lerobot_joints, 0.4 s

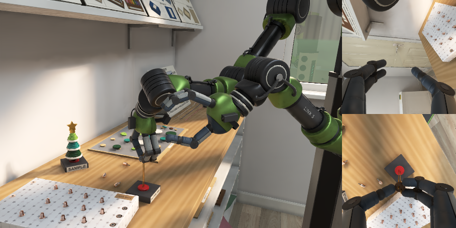R joints -42 41 58 -41 -101 -90, 582 138 915, 1 0 -100, -57 82 -1, 10, tips 0 -15 129, 12 14 129, -12 11 130. L joints 15 -16 144 0 -85 0, 506 338 1092, 96 26 -13, -13 -3 -99, 53, tips 0 35 145, 12 -35 146, -12 -35 146. Torso joints 641. Base. Camera 512 907 1265, -1 -96 -26, -100 0 4
{"right_j1.pos": -42.3, "right_j2.pos": 41.1, "right_j3.pos": 57.5, "right_j4.pos": -40.9, "right_j5.pos": -101.0, "right_j6.pos": -90.0, "right_grip.pos": 8, "right_thumb_x.pos": 0.0, "right_thumb_y.pos": -14.7, "right_thumb_z.pos": 128.8, "right_index_x.pos": 11.5, "right_index_y.pos": 14.1, "right_index_z.pos": 129.3, "right_middle_x.pos": -11.5, "right_middle_y.pos": 11.4, "right_middle_z.pos": 130.2, "left_j1.pos": 15.4, "left_j2.pos": -15.8, "left_j3.pos": 143.7, "left_j4.pos": 0.2, "left_j5.pos": -85.3, "left_j6.pos": -0.3, "left_grip.pos": 42, "left_thumb_x.pos": 0.0, "left_thumb_y.pos": 35.4, "left_thumb_z.pos": 145.3, "left_index_x.pos": 11.5, "left_index_y.pos": -34.7, "left_index_z.pos": 146.4, "left_middle_x.pos": -11.5, "left_middle_y.pos": -34.7, "left_middle_z.pos": 146.4, "t1.pos": 640.9, "forward.pos": 0.0, "left.pos": 0.0, "turn_left.pos": 0.0}

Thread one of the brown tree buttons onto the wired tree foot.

{"right_j1.pos": -42.3, "right_j2.pos": 41.5, "right_j3.pos": 47.8, "right_j4.pos": -40.1, "right_j5.pos": -93.9, "right_j6.pos": -83.9, "right_grip.pos": 0, "right_thumb_x.pos": 0.0, "right_thumb_y.pos": -10.9, "right_thumb_z.pos": 126.9, "right_index_x.pos": 11.5, "right_index_y.pos": 8.7, "right_index_z.pos": 126.9, "right_middle_x.pos": -11.5, "right_middle_y.pos": 10.1, "right_middle_z.pos": 129.7, "left_j1.pos": 15.4, "left_j2.pos": -15.8, "left_j3.pos": 143.7, "left_j4.pos": 0.2, "left_j5.pos": -85.3, "left_j6.pos": -0.3, "left_grip.pos": 42, "left_thumb_x.pos": 0.0, "left_thumb_y.pos": 35.8, "left_thumb_z.pos": 145.3, "left_index_x.pos": 11.5, "left_index_y.pos": -34.3, "left_index_z.pos": 146.2, "left_middle_x.pos": -11.5, "left_middle_y.pos": -34.3, "left_middle_z.pos": 146.2, "t1.pos": 640.9, "forward.pos": 0.1, "left.pos": -0.1, "turn_left.pos": 0.0}
